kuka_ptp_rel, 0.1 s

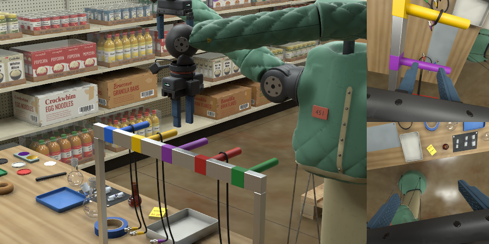R joints 0 119 35 117 -48 103 -139, 494 -417 1436, 0 0 -100, 0 -100 0, 110. L joints 128 8 -120 75 133 -82 139, 835 -105 1288, 0 1 -100, -100 7 0, 36. Torso joints 680. Camera 2023 866 1752, -74 -61 -29, -63 78 0

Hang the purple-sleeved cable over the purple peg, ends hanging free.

R: PTP_REL {A1 -0.01, A2 -0.04, A3 -0.03, A4 0.05, A5 -0.04, A6 -0.03, A7 0.02}
L: PTP_REL {A1 -0.40, A2 -1.87, A3 0.31, A4 -1.46, A5 0.38, A6 0.07, A7 0.61}
